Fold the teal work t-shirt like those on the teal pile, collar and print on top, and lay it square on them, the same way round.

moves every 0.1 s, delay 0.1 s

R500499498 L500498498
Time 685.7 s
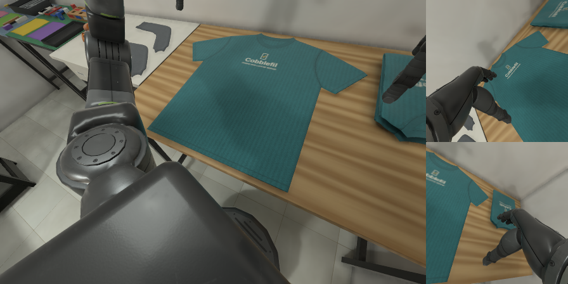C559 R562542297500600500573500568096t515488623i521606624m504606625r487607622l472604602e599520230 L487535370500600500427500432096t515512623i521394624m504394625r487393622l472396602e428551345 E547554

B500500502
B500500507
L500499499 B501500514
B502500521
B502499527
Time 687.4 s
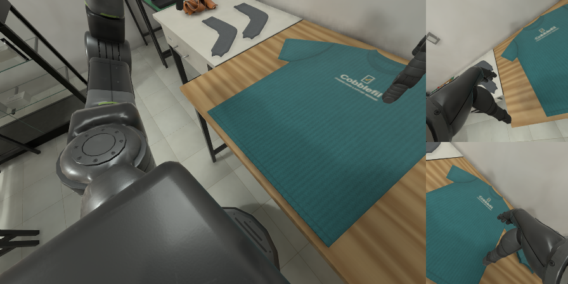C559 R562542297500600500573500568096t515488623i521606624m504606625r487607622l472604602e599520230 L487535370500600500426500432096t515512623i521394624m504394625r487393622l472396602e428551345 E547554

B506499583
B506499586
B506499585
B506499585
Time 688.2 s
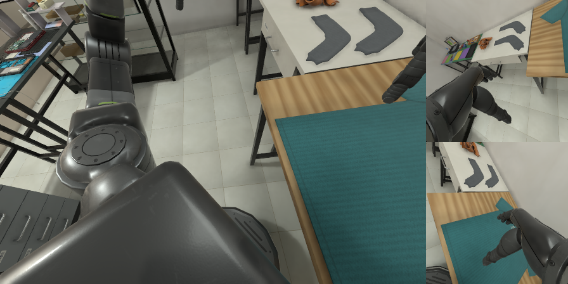C559 R562542297500600500573500568096t515488623i521606624m504606625r487607622l472604602e599520230 L487535370500600500426500432096t515512623i521394624m504394625r487393622l472396602e428551345 E547554

B505499574
B505499571
B505499566
B504499562
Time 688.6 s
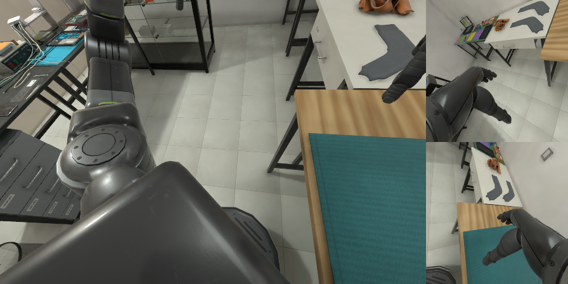C559 R562542297500600500573500568096t515488623i521606624m504606625r487607622l472604602e599520230 L487535370500600500427500432096t515512623i521394624m504394625r487393622l472396602e428551345 E547554

B504499556
B504499551
B503499546
B502500539
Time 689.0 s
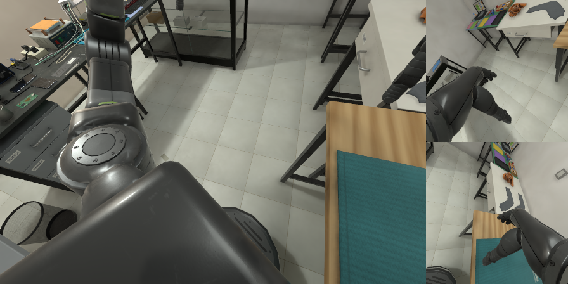C559 R562542297500600500573500568096t515488623i521606624m504606625r487607622l472604602e599520230 L487535370500600500426500432096t515512623i521394624m504394625r487393622l472396602e428551345 E547554

B502500533
B502500526
B502499520
B501499512
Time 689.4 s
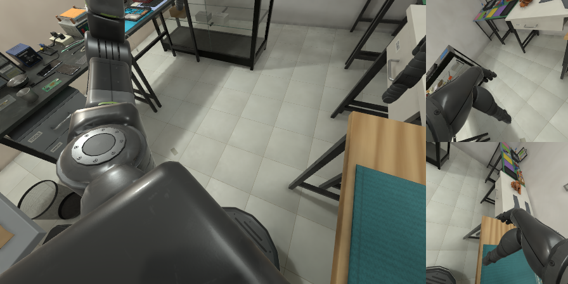C559 R562542297500600500573500568096t515488623i521606624m504606625r487607622l472604602e599520230 L487535370500600500426500432096t515512623i521394624m504394625r487393622l472396602e428551345 E547554

B500500506
hold
hold
hold
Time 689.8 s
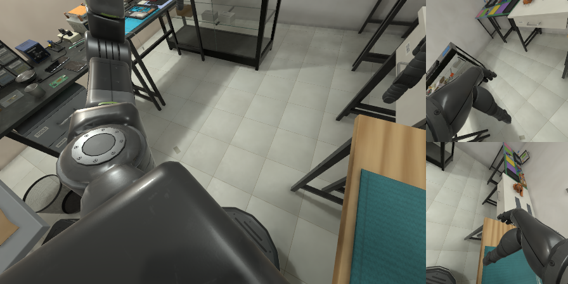C559 R562542297500600500574500568096t515488623i521606624m504606625r487607622l472604602e599520230 L487535370500600500426500432096t515512623i521394624m504394625r487393622l472396602e428551345 E547554

hold
hold
E489499
E467497
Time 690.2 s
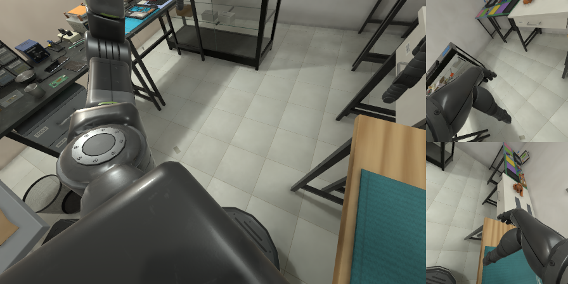C559 R562542297500600500573500568096t515488623i521606624m504606625r487607622l472604602e599520230 L487535370500600500427500432096t515512623i521394624m504394625r487393622l472396602e428551345 E547554

E437493
E405490
E377487
E357485
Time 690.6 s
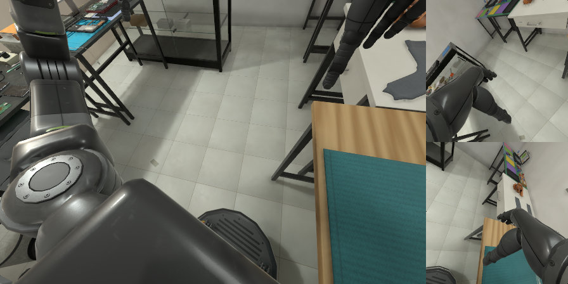C560 R541542312500600500552500586096t515488623i521606624m504606625r487607622l472604602e595520257 L449535361500600500448500414096t515512623i521394624m504394625r487393622l472396602e399551320 E531552

E345484
E343484
E351485
E367486
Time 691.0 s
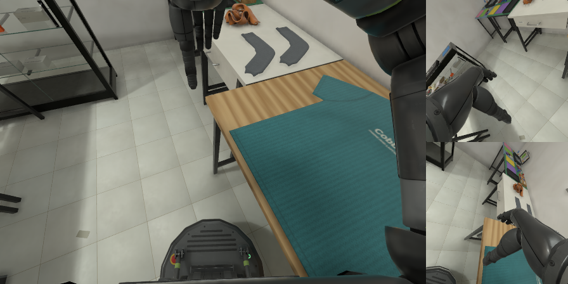C558 R483543319500600500489500599096t515488623i521606624m504606625r487607622l472604602e559521309 L381536303500600500511500401096t515512623i521394624m504394625r487393622l472396602e365552241 E493548

E392489
E423492
hold
hold
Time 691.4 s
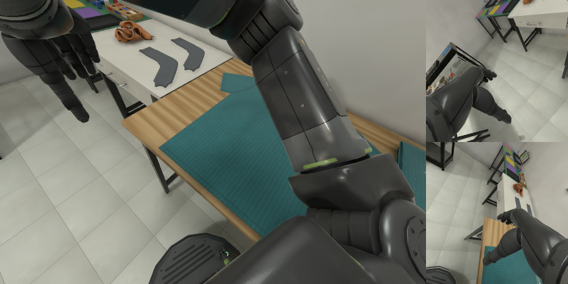C553 R446544303500600500447500585096t515488623i521606624m504606625r487607622l472604602e519522327 L361537244500600500553500415096t515512623i521394624m504394625r487393622l472396602e374553181 E467545

hold
hold
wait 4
R502500499499500500500
R501501498497501501500
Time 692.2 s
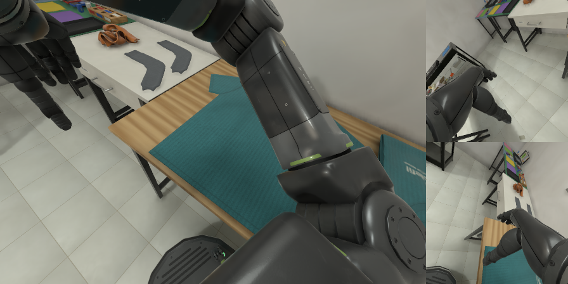C553 R443544301500600500444500583096t515488623i521606624m504606625r487607622l472604602e515522327 L360538238500600500556500417096t515512623i521394624m504394625r487393622l472396602e376553176 E465545

R501503497493502502500e504502503
R501504496489503503500e507502504
R502505494486504504500e511502506
R502507492482505505500e512505507
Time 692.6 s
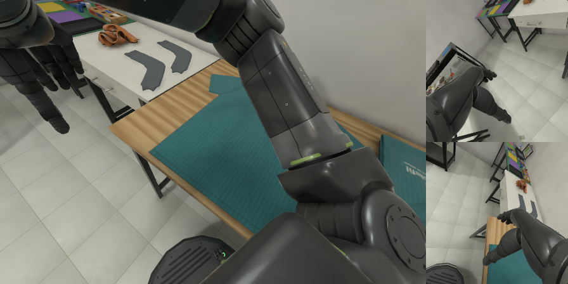C553 R443546300498600491446506584096t515488623i521606624m504606625r487607622l472604602e517523329 L360538238500600500556500417096t515512623i521394624m504394625r487393622l472396602e376554176 E465545

R502507490479507505500e514506508
R503505488475509506500e515510509
R503503486471511506500e519510510
R504500485467513505500e521511510
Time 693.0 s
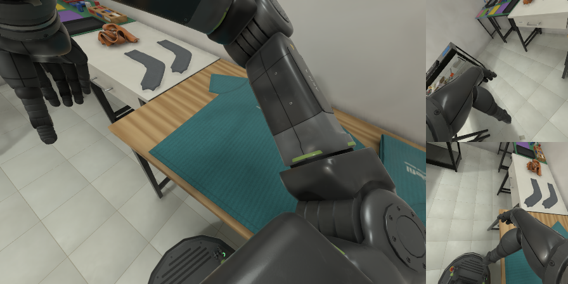C553 R443548294489593464453527584096t515488623i521606624m504606625r487607622l472604602e522525331 L360538238500600500556500417096t515512623i521394624m504394625r487393622l472396602e376553176 E465545

R504496485462516504500e524511510
R504490486459519503500e526513510
R504484488455521502500e528513509
R504476492451524500500e531513508
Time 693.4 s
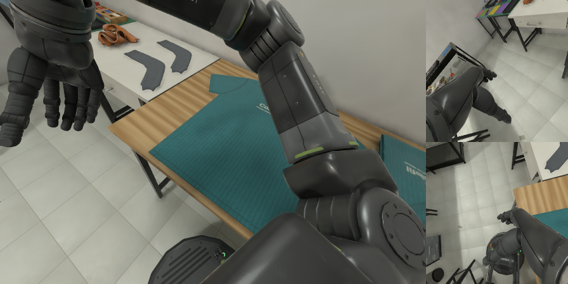C553 R443546287471563428467564569096t515488623i521606624m504606625r487607622l472604602e532530335 L360538238500600500556500417096t515512623i521394624m504394625r487393622l472396602e375553176 E465545

R505470499448526498500e532515507
R504464507444528496500e534517506
R504460518440528493500e535516504
R505458530436528491500e538516502
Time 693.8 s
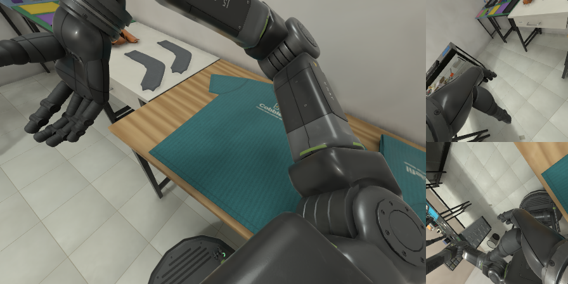C553 R442533286442506419485597518096t515488623i521606624m504606625r487607622l472604602e545536338 L360538238500600500556500417096t515512623i521394624m504394625r487393622l472396602e375554176 E465545

R507459543433529490500e540517500
R509463555430528488500e540518498
R513469567427526488500e540516495
R518478578425525489500e541515492
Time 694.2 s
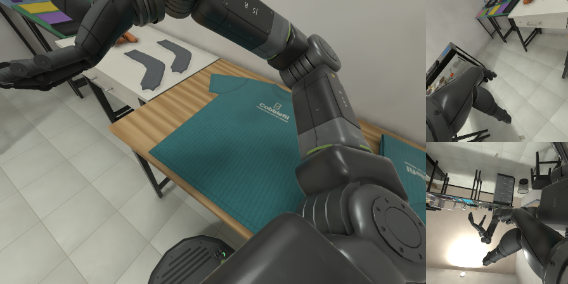C553 R443515303414460468489576436096t515488623i521606624m504606625r487607622l472604602e560541338 L360537238500600500556500417096t515512623i521394624m504394625r487393622l472396602e375553176 E465545

R524489585423524490500e541516490
R531501590421523493500e542513487
R537512592422523497500e540511485
R543520594426525501500e535512485
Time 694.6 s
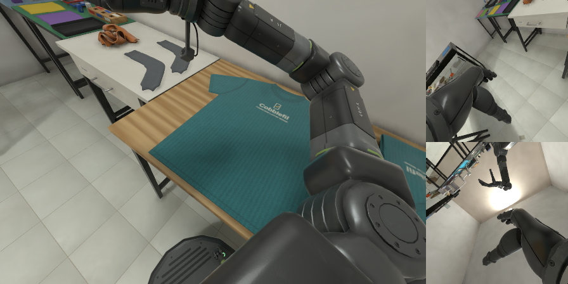C553 R452511339410477538465486407096t515488623i521606624m504606625r487607622l472604602e577547334 L360538238500600500556500417096t515512623i521394624m504394625r487393622l472396602e375554175 E465545

R549526592434528504500
R552529590446531504500
R555529584459533501500e516508491
R558530575469532496500e510508494
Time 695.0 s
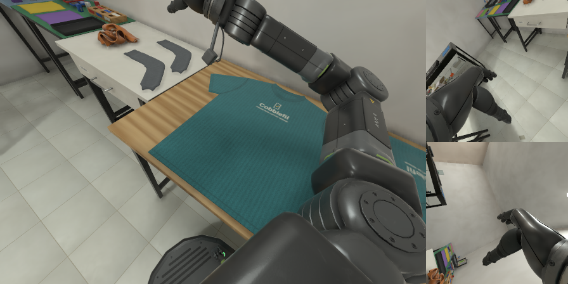C553 R471523377431527567443422473096t515488623i521606624m504606625r487607622l472604602e589550328 L360537238500600500556500417096t515512623i521394624m504394625r487393622l472396602e375553175 E465545

R562532565475531491500e506509496
R564533552479527487500e507507495
R565534539480523485500e507506495
R562534527480518484500e506505496
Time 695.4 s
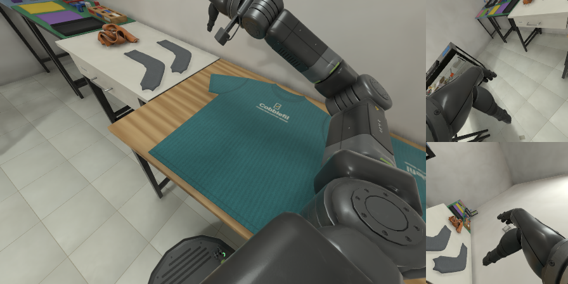C553 R496537404466560573437428529096t515488623i521606624m504606625r487607622l472604602e592553326 L360538238500600500556500417096t515512623i521394624m504394625r487393622l472396602e375553175 E465545

R559534517480514483500e504505497
R553531507480509485500e505504496
R547528498481505487500e505503496
R543525492481502488500e505503496
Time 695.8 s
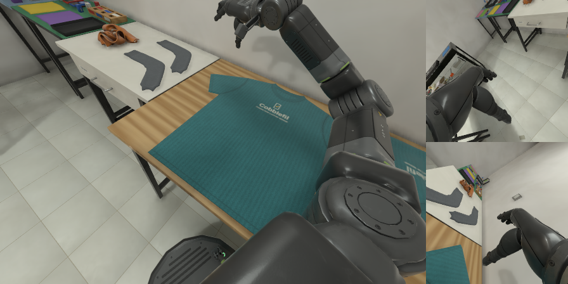C553 R521553412494582556433455559096t515488623i521606624m504606625r487607622l472604602e594555324 L360538238500600500556500417096t515512623i521394624m504394625r487393622l472396602e375554175 E465545

R537522489482500489500e504502497
R532518487484499491500e503501498
R526514486486498493500e503501498
R522510486488497495500e502500499
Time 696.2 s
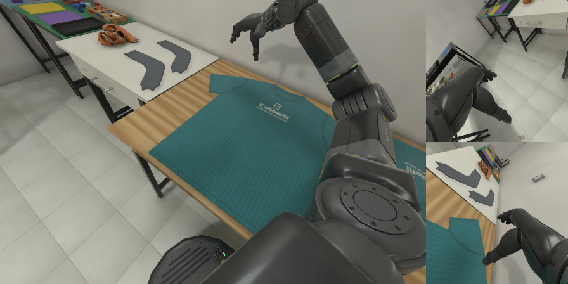C553 R537563407508594534428482567096t515488623i521606624m504606625r487607622l472604602e596556323 L360538238500600500556500417096t515512623i521394624m504394625r487393622l472396602e375553175 E465545

R518509487489497496500e501501499
R515506489491497497500e501501499
R511504491493497497500e501500499
R507502493496498498500e500501500
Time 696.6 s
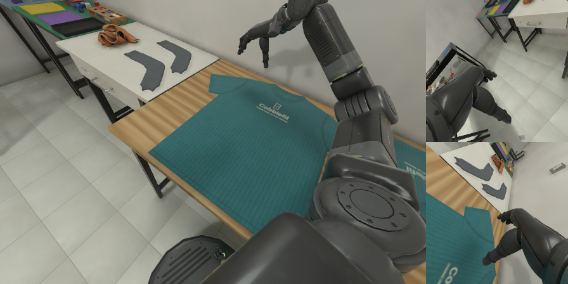C553 R545567401512597520425496566096t515488623i521606624m504606625r487607622l472604602e597557322 L360538238500600500556500417096t515512623i521394624m504394625r487393622l472396602e375554175 E465545

R504500496498499499500
hold
hold
hold
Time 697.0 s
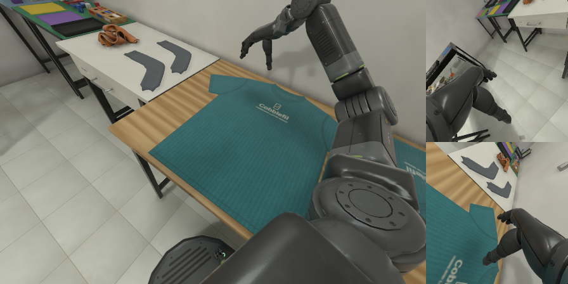C553 R547568400514598516423500564096t515488623i521606624m504606625r487607622l472604602e598557322 L360538238500600500556500417096t515512623i521394624m504394625r487393622l472396602e375554175 E465545

hold
R500498499
R500497498
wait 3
R501499501t500503501i500497501m500496500r500496500l500497502 L508499504t500497501i500503501m500504500r500504500l500503502
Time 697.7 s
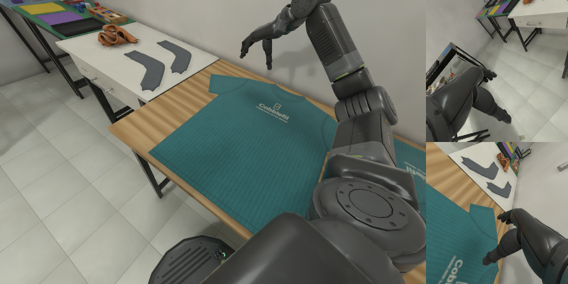C553 R547568399514598516423500564096t515488623i521606624m504606625r487607622l472604602e598557322 L360538238500600500556500417096t515512623i521394624m504394625r487393622l472396602e375554175 E465545

R503499502t500509501i500491501m500490500r500491500l500493504 L516499510500499500500t500491501i500509501m500509500r500510500l500507504e498497506
R504499504t500512501i500489501m500488500r500488500l500491505 L526500517t500488501i500511501m500512500r500512500l500509504e498494507
R505499506t500512500i500488500m500488500r500488500l501491504 L533500522500498500500t500488500i500512500m500512500r500512500l501509504e498490509
R506499507501499500500t500511500i500489500m500488500r500488500l501490504 L539500526501498500500t500489500i500511500m500512500r500512500l501508503e497489516
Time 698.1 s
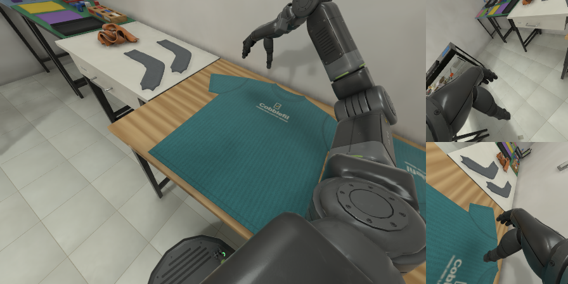C553 R548567400514598516423500564085t515496625i521597626m504597625r488598622l472598606e597557322 L366537242500600500557500418086t515504625i521403626m504402625r487402622l472402606e375552177 E465545

R507501508t500512500i500489500m500488500r500488500l500491502 L543502528500498500500t500488500i500511500m500512500r500512500l500509502e496487522
R507501508t500503500i500499500m500497500r500494500l500495501 L544503529500498500500t500497500i500506500m500507500r500507500l500508502e497484526
R507500508501500500500t500513500i500495500m500498500r500495500l500495500 L543502529500497500500t500488500i500504500m500502500r500504500e497483526
R507500508t500501500i500498500m500498500r500498500l500499500 L543504528501497499500t500499500m500502500r500502500l500502500e499482528
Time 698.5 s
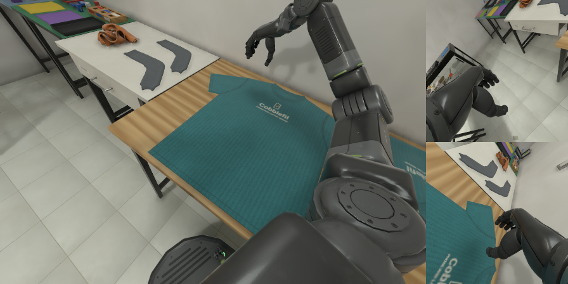C553 R550568404513598516423500564060t515509624i521585626m504584625r488584622l472587609e596557323 L382538253499600499559500420060t515491624i521416626m504416625r488416622l472414609e373547185 E465545

R507501507502499499500t500504500i500496500m500495500r500496500l500496500 L542506526t500496500i500504500m500504500r500504500l500504500e501481528
R506500508i500496500m500495500l500497500 L541505526501498499500t500492499i500505499r500503500e503475524
R506502507t501515498i500493499m500497499 L540506525500498500500t502474495i500514498m500507498l500502500e505470523
R506502507501500500500t500501500i500499500m500498500e498501501 L539507524500497500500t500498500i500502500m500501500e507470524
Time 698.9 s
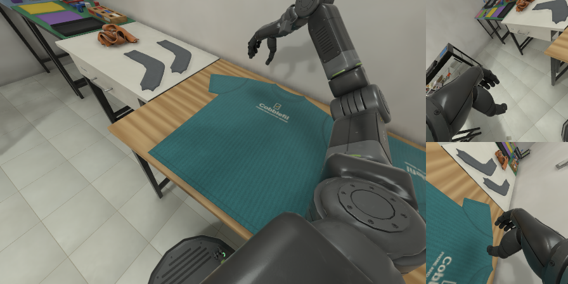C553 R553569407514597518422499563053t515513625i521582626m504581625r488581622l473583609e595557323 L399541265500600500562500422051t515486624i521420625m504419625r488420622l472418609e373539196 E465545

R506502507t500509499i500494500m500496500 L538508524t500508501i500497501e509471525
R506502507t499493500i500501500m500500501 L536509523501498499500e511473526
R506502507501499499500t500495500 L535510522501498500500e514471526
R506502507i500503500m500502500 L534510521501497500500e516470525
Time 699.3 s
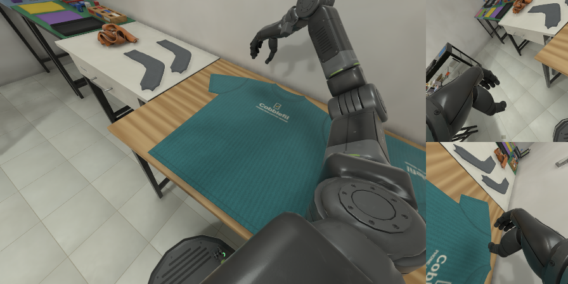C553 R555571411514597519422499563041t515520624i521576625m504578625r488580622l473582609e594557324 L415544275500600500565500424048t515484624i521421626m504421625r488420622l472418609e377526206 E465545

R506504506 L534510520e519469524
R505504506501500500500 L533511520500498499500e521470524
R505504506 L532512519500497499500e521475527
R505504506501499500500 L531512518e520484531
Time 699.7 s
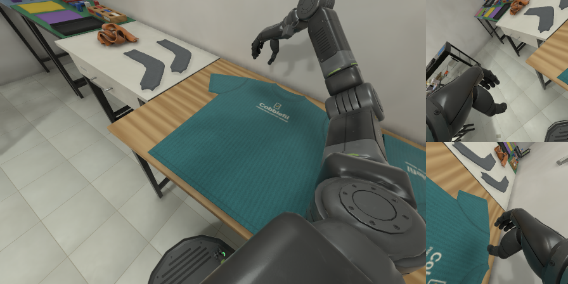C553 R558572414515597520422499562050t515514624i521579625m504580625r488580622l473582609e593557325 L429549284500600500567500426050t515486624i521421626m504421625r488420622l472418609e384514216 E465545

R506505507 L530512517501498500500
R506505507501499499500 L529514517501498500500
R505505507502500499500 L529514516500497500500
R505505506 L528515515500497500500
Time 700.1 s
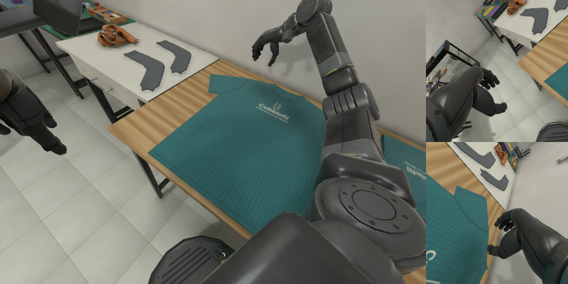C553 R560575417515597521421498561050t515514624i521579625m504580625r488580622l473582609e591558326 L441555291500600500570500428050t515486624i521421626m504421625r488420622l472418609e392509229 E465545

R505506505501500500500 L527516515
R505506505501499500500 L525516514501498500500
R505506506 L525516513501497500500
R505506506 L524517512
